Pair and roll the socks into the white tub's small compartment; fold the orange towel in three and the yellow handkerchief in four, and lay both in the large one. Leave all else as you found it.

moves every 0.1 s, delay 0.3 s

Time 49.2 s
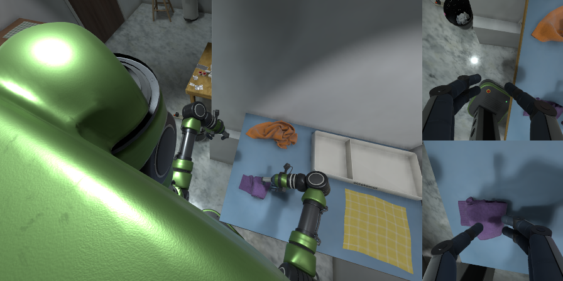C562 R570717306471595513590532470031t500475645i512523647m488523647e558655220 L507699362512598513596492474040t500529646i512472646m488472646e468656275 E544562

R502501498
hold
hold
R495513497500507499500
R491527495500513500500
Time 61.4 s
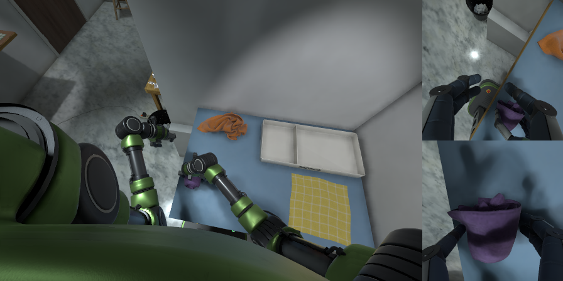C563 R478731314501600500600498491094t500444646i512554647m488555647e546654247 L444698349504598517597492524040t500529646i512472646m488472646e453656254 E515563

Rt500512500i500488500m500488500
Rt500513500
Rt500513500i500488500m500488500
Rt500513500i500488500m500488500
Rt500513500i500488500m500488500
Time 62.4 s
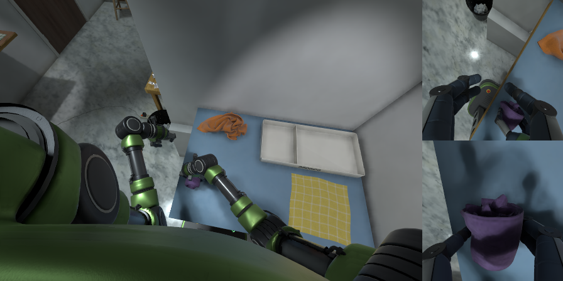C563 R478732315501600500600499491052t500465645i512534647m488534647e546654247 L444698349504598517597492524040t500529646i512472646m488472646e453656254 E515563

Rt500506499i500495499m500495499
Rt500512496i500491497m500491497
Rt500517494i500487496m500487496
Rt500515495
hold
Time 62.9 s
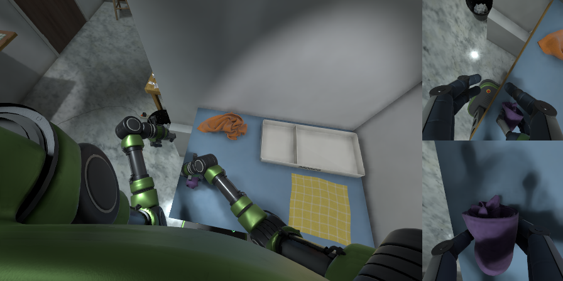C563 R478732315501600500600499491029t500476645i512521647m488522647e546654247 L444698349504598517597492524040t500529646i512472646m488472646e453656254 E515563

Rt500508498i500493498m500492498
Rt500507498m500493498
R501498499t500506499i500494499m500494499
R502488499t500505499i500495499m500495499
R505475500t500504499i500496499
R512460503t500504499i500496499m500496499
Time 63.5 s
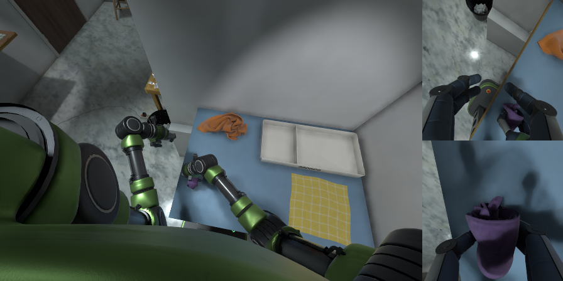C563 R478732314501600500600499491014t500485643i512515645m488516645e546654247 L444698349504598517597492524040t500529646i512472646m488472646e453656254 E515563

R521451506501501500500t500502500i500497500m500497500
R533449510t500501500i500498500m500498500
R544452513502502500500t500501500i500498500m500498500
R552458516502502499500t500501500i500499500m500498500
R558465518502502499500t500501500m500499500
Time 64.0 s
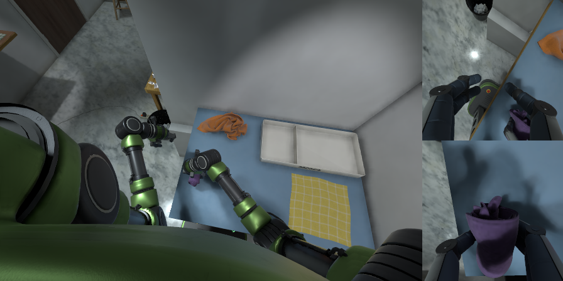C563 R484718316501600501600499491016t500483644i512515646m488516646e550655243 L444698349504598517597492524040t500529646i512472646m488472646e453656254 E515563

R561472520503502499500t500501500
R564477521t500501500i500499500
R565482521503502500500t500501500
R566485522503502500500t500501500m500499500
R566489521503502499500
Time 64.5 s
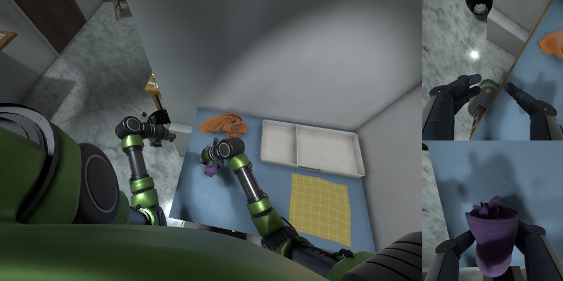C563 R506704324501600504599499488018t500481645i512516647m488517647e555656240 L444698349504598517597492524040t500529646i512472646m488472646e453656254 E515563

R566491521503502499500
R566493522502502499500
R565495522502502499500
R561497520502502499500
R554498517502502499500
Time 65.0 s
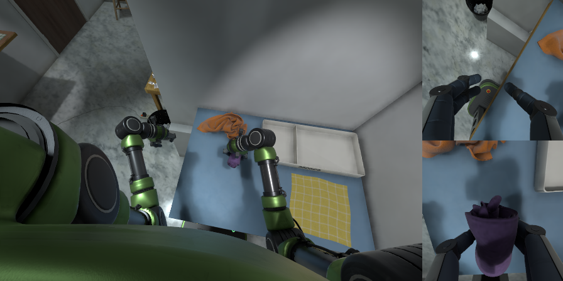C563 R533699334501600508599500485020t500480646i512517647m488517647e557656242 L444698349504598517597492524040t500529646i512472646m488472646e452656254 E515563

R537499511502502500500
R520499505
Rt500501500
hold
R500499499500500499500
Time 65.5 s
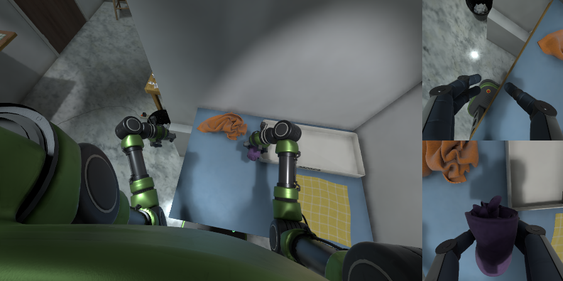C563 R552698341501599510599501483020t500480646i512517647m488517647e559655247 L444698349504598517597492524040t500529646i512472646m488472646e452656254 E515563

hold
hold
R520498507
R541498515
R558500522
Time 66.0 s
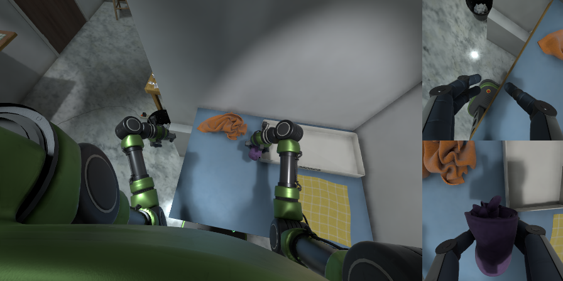C563 R553698341502599510598500483020t500480646i512517647m488517647e559655247 L444698349504598517597492524040t500529646i512472646m488472646e452656254 E515563

R563506524
R561516523
R556528520
R546541516
R535551512
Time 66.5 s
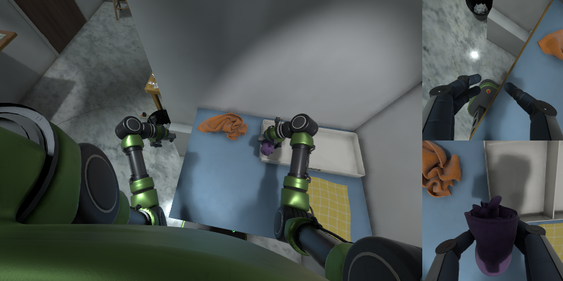C563 R573700349501599510598501483020t500480646i512517647m488517647e565652258 L444698349504598517597492524040t500529646i512472646m488472646e452656254 E515563

R524557508
R515558505
R508551501
R503541500i500499500
R501525499t500495500i500506500m500506500
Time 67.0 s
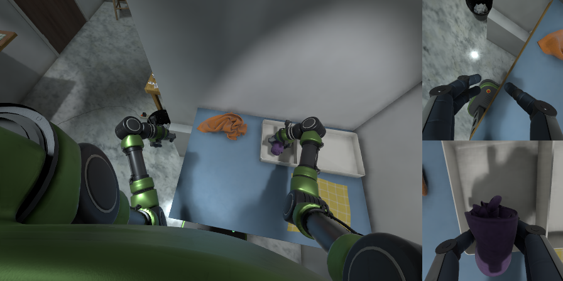C563 R587720355501600510598501483020t500480646i512517647m488517647e572648268 L444698349504598517597492524040t500529646i512472646m488472646e452656254 E515563

Rt500483500i500519500m500518500
Rt500476500i500525500m500521501
Rt500478499i500522499m500523501
Rt500484499m500525500
Rt500494499m500524499
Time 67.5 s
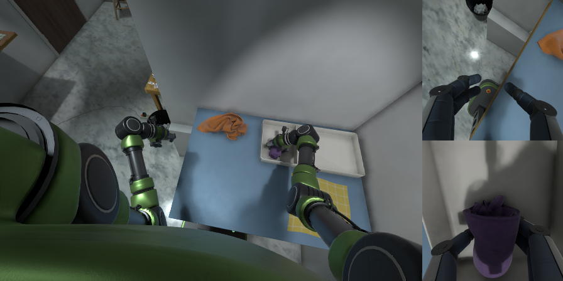C563 R588731355502599510598500483047t500466646i512532648m488527646e574646271 L444698349504598517597492524040t500529646i512472646m488472646e453656254 E515563

Rt500499500m500521499
Rt500502500m500515499
hold
R500499498i500499500m500503500
R500492498t500505500i500496500m500492501
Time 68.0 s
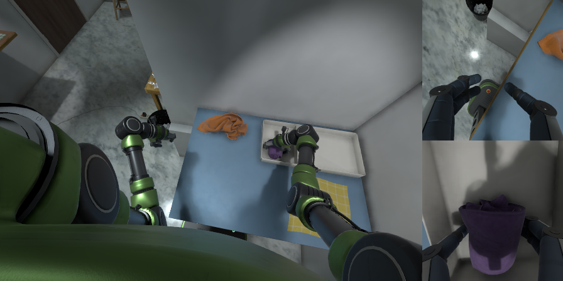C563 R588731355502599510598500483080t500452645i512545646m488554645e573646271 L444698349504598517597492524040t500529646i512472646m488472646e452656254 E515563

R500483499t500509500i500493500m500487502
R500476499t500510500i500492500m500486501
R498471499t500501500i500499500m500496500 L501497500
R489464502502503500500t500497500i500502500m500496500 L510488507503504500500
R478457506505505499500t500505500i500496500m500497500 L521479517505508500500
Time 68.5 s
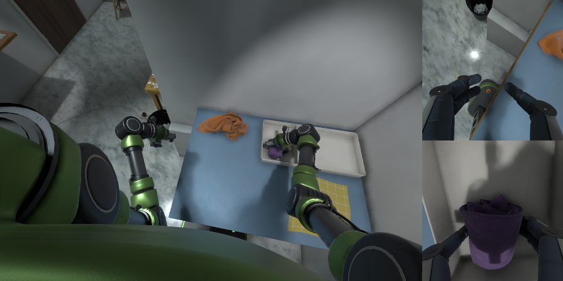C563 R588727355502599510598500483066t500460645i512539646m488546647e573647269 L444698349504598517597492524040t500529646i512472646m488472646e452656254 E515563

R465457511506507499500t500512499i500491500m500493500 L535479529506511501500
R456464513505508499500t500517497i500487498m500490499 L544486537506512501500
R450474516503508499500t500516497i500487498m500488499 L550498543504512502500
R448483517501508500500t500496501i500500501m500495500 L552508545503511502500
R448491517500507500500m500498501 L552516545501511502500
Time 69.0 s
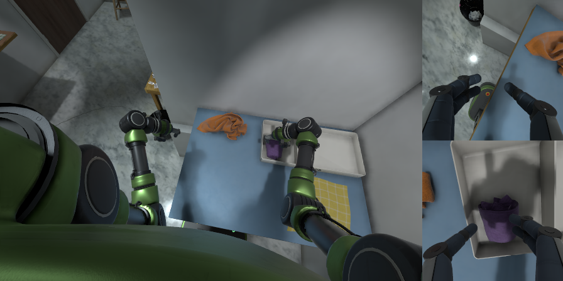C563 R579712358504599515597500476048t500470644i512532646m488538646e567650263 L453692357505597522599492514040t500529646i512472646m488472646e450656259 E515563

R450496516499507501500t500493502i500503501m500498501 L551522544500510502500
R451501516499507501500 L550527543499510502500
R452506515498507501500t500502500i500498500m500496500 L549531541499510503500
R454512514497508501500t500503500i500497500m500498500 L547535539498511503500
R458516514496508501500t500502500i500498500m500498500 L543537536497511503500
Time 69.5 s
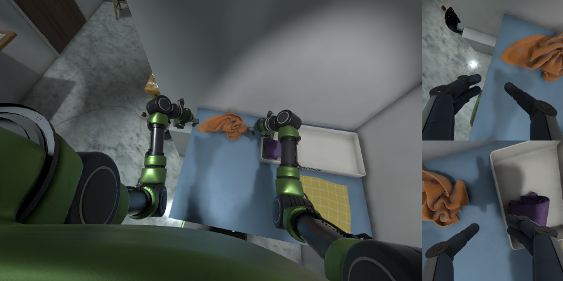C563 R558708365506599514594500466045t500468645i512530647m488531647e561650265 L474699375505597522600495499040t500529646i512472646m488472646e451654277 E515563

R466520511494508502500t500503499i500497499m500497499 L535538530495512503500
R475522509494508502500t500501500i500499500m500499500 L526535522494511504500
R485517504i500501500 L515524513496508503500
Ri500501500
R497502499500501500500t500499500 L502503500500502500500
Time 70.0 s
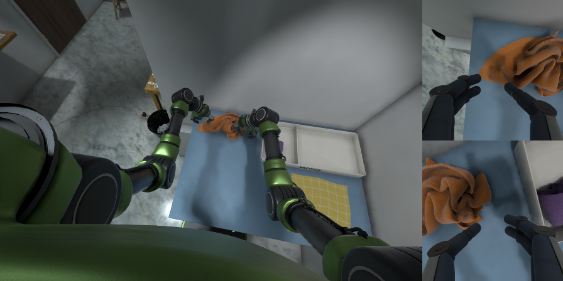C563 R542715370506600507590498456039t500472645i512527646m488528646e556647272 L490714390503599516599499483040t500529646i512472646m488472646e457647299 E515563

hold
hold
R501499499
R502504497499499500500
R503513492497498501500
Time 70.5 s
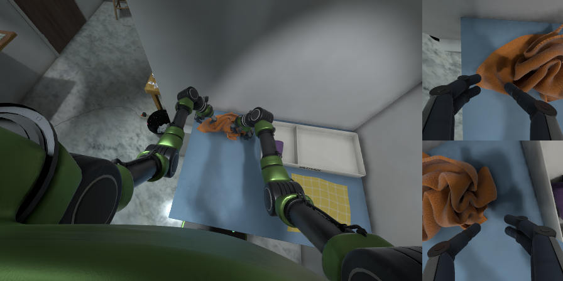C563 R540717371505600505588498453041t500471645i512528646m488528647e556646274 L492717391503599514598500479040t500529646i512472646m488472646e458645303 E515563

R503521489495497501500
R502525490495497501500
R501525495496497501500
R499523499497498501500
R498520503
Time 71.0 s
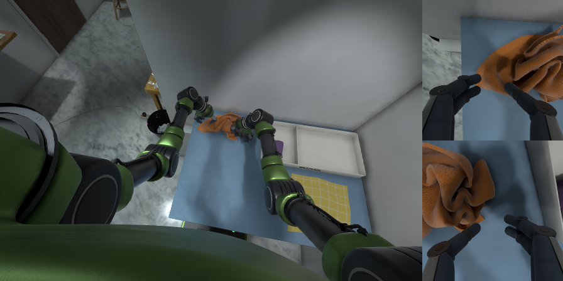C563 R541723368505600501590496456041t500471645i512528646m488528647e556645275 L492717391503599514598500479040t500529646i512472646m488472646e458645303 E515563

R497517504499499500500
R498512502
R502506495
R506502488
R509502482t500499501
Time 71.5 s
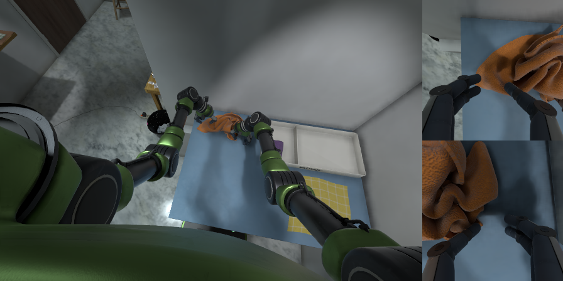C563 R540731369504600498590496458040t500471645i512528646m488528647e556641282 L492717391503599514598500479040t500529646i512472646m488472646e458645303 E515563

R510502478t500500501
R512502476t500501501
R513502474
R514502473
R507497477t500503500
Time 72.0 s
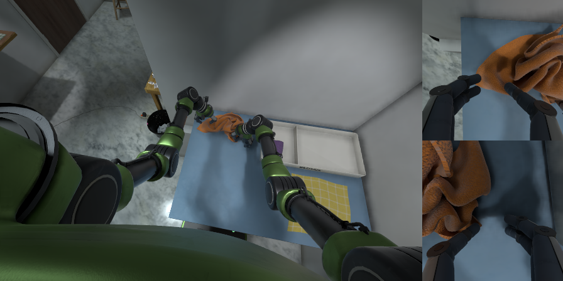C563 R543731365503600499591496458042t500469646i512528646m488528647e557644278 L492717391503599514598500479040t500529646i512472646m488472646e458645303 E515563

R496486488
R486476499
R479467508
R480471508t500499500
R487481505
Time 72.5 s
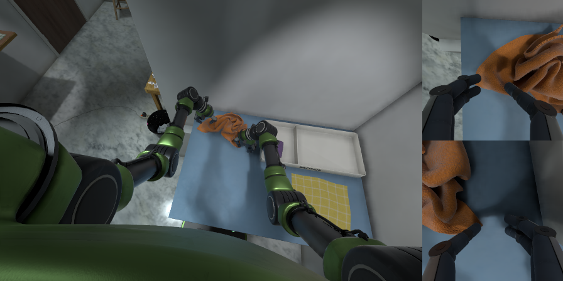C563 R544728358504600498591496458040t500472646i512528646m488528647e557649267 L492717391503599514598500479040t500529646i512472646m488472646e458645303 E515563

hold
hold
hold
hold
R506508496500498500500
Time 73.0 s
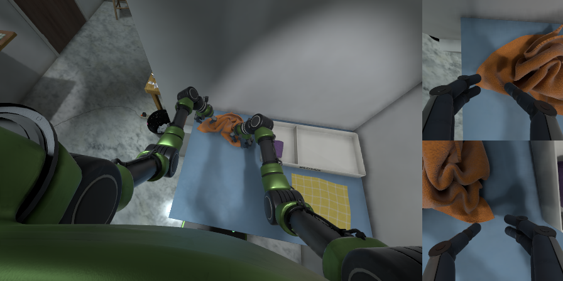C563 R539721360504600498591495458040t500471646i512528646m488528647e556649268 L492717391503599514598500479040t500529646i512472646m488472646e458645303 E515563

R511516494500496500500
R513523495500495500500
R511524500
R507521505
R504518506500499500500
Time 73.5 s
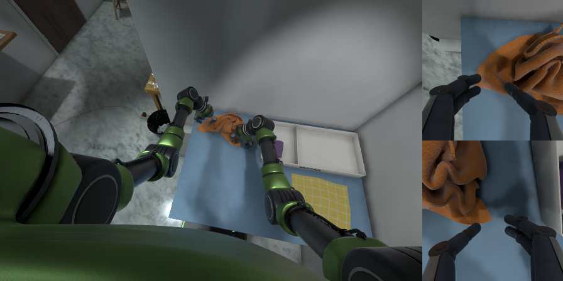C563 R542725359504600498592495461040t500471646i512528646m488528647e557649268 L492717391503599514598500479040t500529646i512472646m488472646e458645303 E515563

R502511500
R500505492
R500503485
R499503480500500500500
R499502477
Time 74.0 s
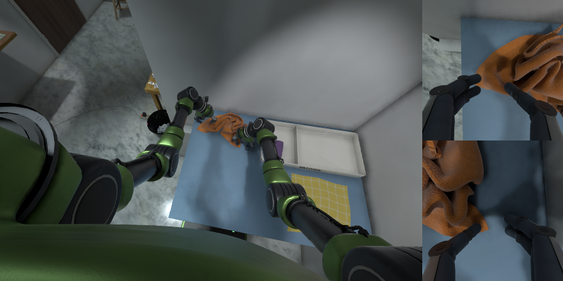C563 R544731360504600498593496463040t500471646i512528646m488528647e557647272 L492717391503599514598500479040t500529646i512472646m488472646e458645303 E515563

R498502474
R498502472
R496501473
R490493484
R482483497
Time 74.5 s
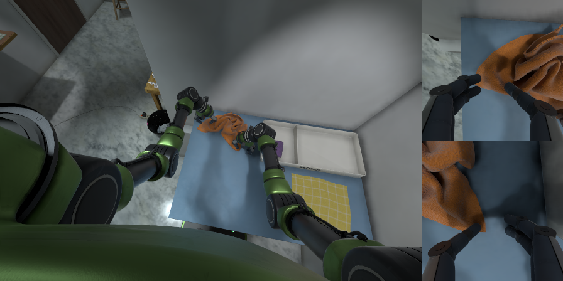C563 R543731353503600499593497462040t500471646i512528646m488528647e557651263 L492717391503599514598500479040t500529646i512472646m488472646e458645303 E515563

R476474508
R474471513
R481478510
R489487505
hold
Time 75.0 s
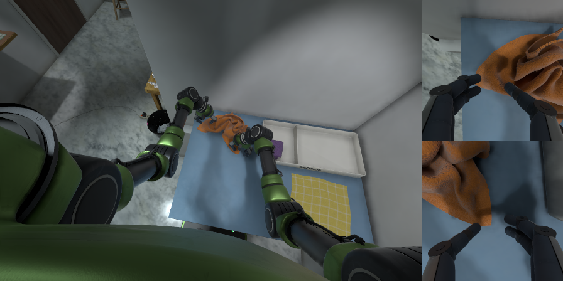C563 R536725351504600498593496463041t500471646i512528646m488528647e555652260 L492717391503599514598500479040t500529646i512472646m488472646e458645303 E515563

hold
hold
L500499499
R501500498500504500500t500502499m500499499
R502501498500511500500t500507498i500496499m500495499
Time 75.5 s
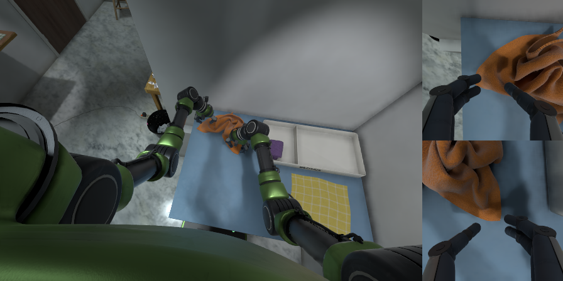C563 R534722353504600498593496463041t500471646i512528646m488528647e555651261 L492717391503599514598500479040t500529646i512472646m488472646e458645303 E515563

R503502497500517500500t500505500i500496500m500495500
R503503496500521500500
R504503496500522500500t500503501i500497501m500496501
R504504497501523500500i500496500
R504505497501523500500t500504500i500496500m500495500
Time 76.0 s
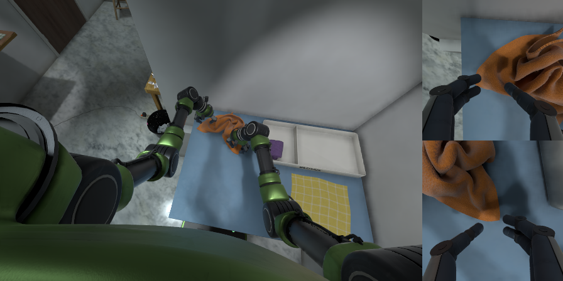C563 R534723352504600497586496449032t500476645i512525646m488524646e555652259 L492717391503599514598500479040t500529646i512472646m488472646e458645303 E515563

R503506497501523500500i500495500
R503507497500523500500t500505500i500496500m500495500
R503508498500523500500i500496500
R502511500500522499500t500504500i500496500m500496500
R500515504500520499500t500502499i500499500m500498499
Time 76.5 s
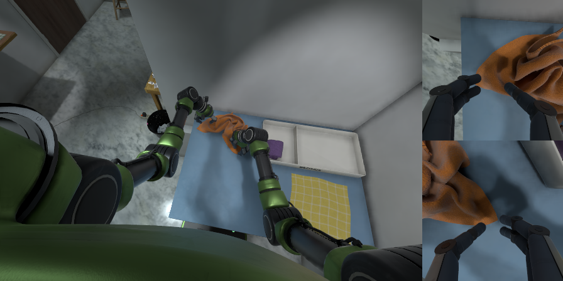C563 R536725351502600497565496424021t500481646i512519646m488518647e555653254 L492717391503599514598500479040t500529646i512472646m488472646e458645303 E515563

R498516507500515499500t500506498i500496499m500495498
R496511510501509500500t500501500i500499500m500499500
R495507510502504501500t500504499i500497499m500497499
R495505510504501502500t500506498i500495499m500495499
R496504508505500502500t500505498i500496499m500496499
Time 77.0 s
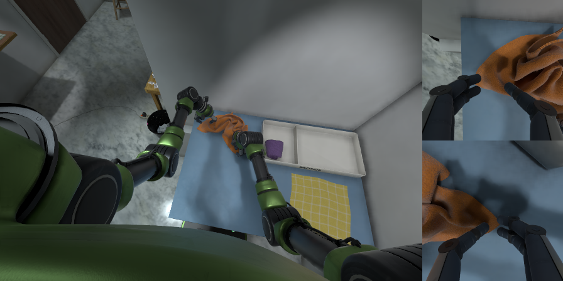C563 R536730353502600495543495410010t500487644i512515646m488513646e554653256 L492717391503599514598500479040t500529646i512472646m488472646e458645304 E515563

R497503506t500499500i500499500m500501500
R498501504t500490502i500506501m500508501
R498501503t500488503i500508502m500509502
R498501503t500486502i500510501m500511501
R499501502t500488502i500509501m500510502
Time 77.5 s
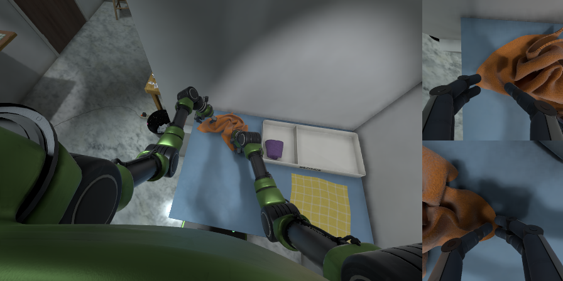C563 R534732357500600500543500409007t500489643i512513645m488512645e553652258 L492717391503599514598500479040t500529646i512472646m488472646e458645304 E515563

R499501502t500487501i500508500m500512501
R499501502t500487501i500504500m500511501
R498501502t500486501i500504500m500510501
R498501503t500488501m500503500
R498501503t500488501i500504500m500502500
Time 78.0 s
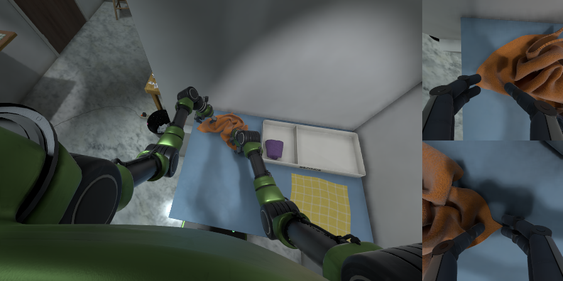C563 R533732358500600500543500409034t500474645i512525647m488526647e553652260 L492717391503599514598500479040t500529646i512472646m488472646e458645304 E515563

R498501503
Rt500494501
Rt500497501
Rt500499501
Rt500500501
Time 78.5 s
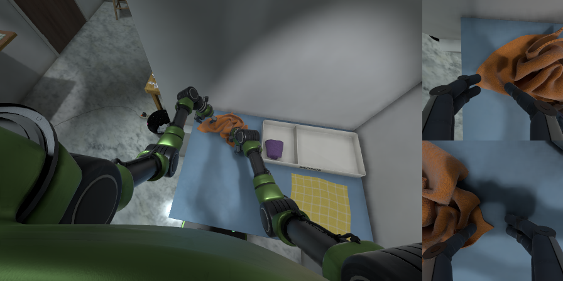C563 R533732360500600501543501409050t500463645i512529647m488530647e553651261 L492717391503599514598500479040t500529646i512472646m488472646e458645304 E515563

Rt500501500
Rt500502500
Rt500503500
Rt500503500
Rt500504500 L503498499
Rt500505500 L517495497500502501500
L534491496500504503500
Rt500505500 L548490495501506505500
L553493496501508506500
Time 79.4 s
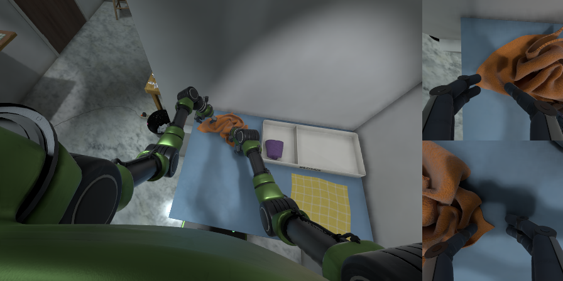C563 R532731360500600501542501409047t500466646i512530647m488530647e553651261 L493717391503599514598500479040t500529646i512472646m488472646e459644304 E515563

Rt500504499 L553502496502510507500
L551511498501512507500
L542524499501511506500
Rt500501500 L531532499501508505500
L518534499501505503500
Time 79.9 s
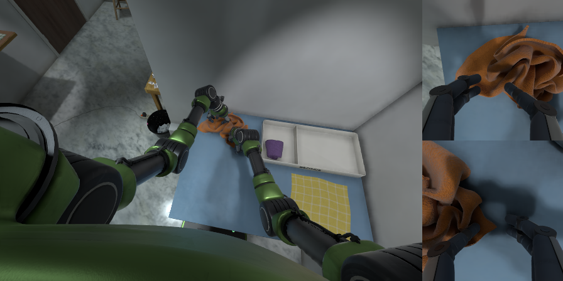C563 R532732360500600501543501409043t500470645i512530647m488530647e552651262 L513716390496599515594509468040t500529646i512472646m488472646e469640309 E515563

L509530498
R501501493499498500500t500499500 L503520498
R502501488498496499500
R503502482498493499500 Lt500501500
R504502479498492499500
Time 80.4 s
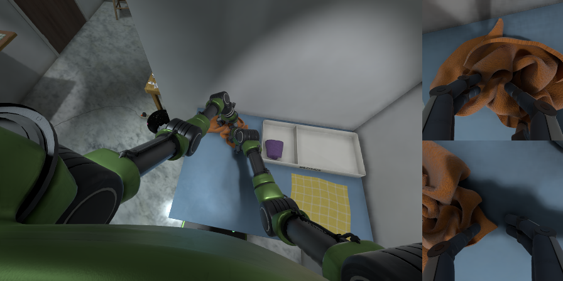C563 R532732360500600501543501410043t500470645i512530647m488530647e552651261 L521729391492598516591514461039t500528645i512472646m488472646e478628320 E515563

R505502477498490499500
R505502475498489499500t500501501 Lt500503501
R505502472497488499500 Lt500504501
R505502470497487499500
R505503468498486499500 Lt500505501
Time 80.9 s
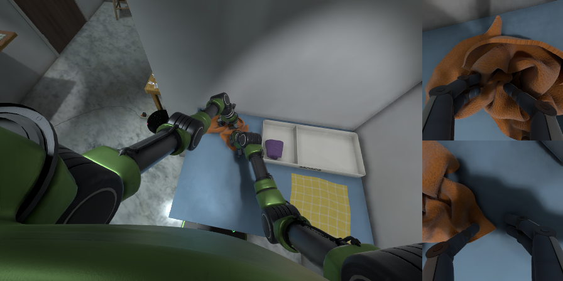C563 R534732353501600500553499415045t500468645i512530647m488530647e554653255 L522729391493598516591513460038t500527645i512472646m488472646e479627322 E515563

R505503467498486499500
R505503466498485499500
R505503466498485499500 Li500501501
R505504466498485499500t500503500 Lt500504502
R505504468498486499500t500503499
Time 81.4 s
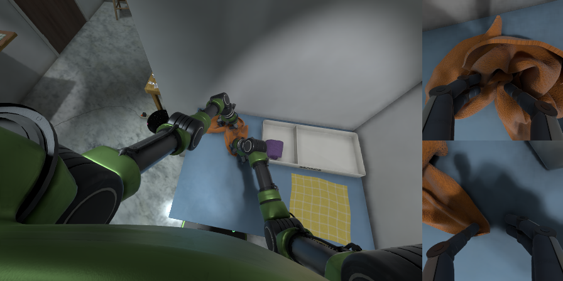C563 R536731342502600499567498426045t500468646i512530647m488530647e556655246 L522729391493598516591513460039t500528645i512472646m488472646e479627322 E515563

R503504475498489499500t500504499
Rt500505499 Lt500502501
Rt500505499
Rt500506499 Li500500499
Lt500499500
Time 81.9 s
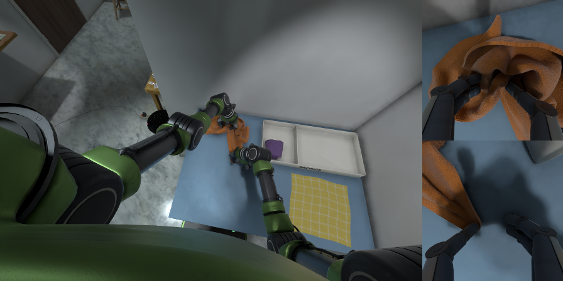C563 R537731332503600499578497438046t500467646i512530647m488530647e557656238 L522729391493598516591513460043t500532646i512472647m488472646e479627322 E515563

Rt500506499
Rt500507499 Li500501500
R500499495498500500500t500504499i500498499m500498499 L497495499t500498499
R500493497499502500500t500506499i500495499m500495499 L494485499500499500500
R499487498499504500500t500502500i500498500m500498500 L492476498500498500500t500498499
R498482502501506499500t500501501i500501501 L490469497500497499500
R496479506502511500500 L482466495500495498500t500499500
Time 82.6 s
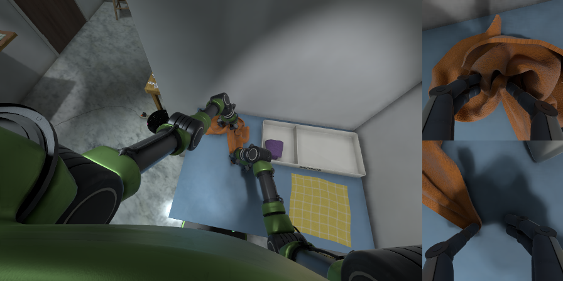C563 R537731331503600498578497438044t500468645i512529646m488529646e557656237 L522729391493598516591513460042t500531646i512472647m488472646e478629320 E515563

R494480510503517500500t500501500i500501500 L474467494499493496500i500499500
R493483514503521501500t500501500i500499500m500499500 L466474494498492495500
R491487516503524501500m500499500 L462482494498491494500
R491491518503524501500t500504499i500497499m500497499 L458493495498491494500
R490494519503524502500t500502500i500499500m500499500 L456502495498491494500
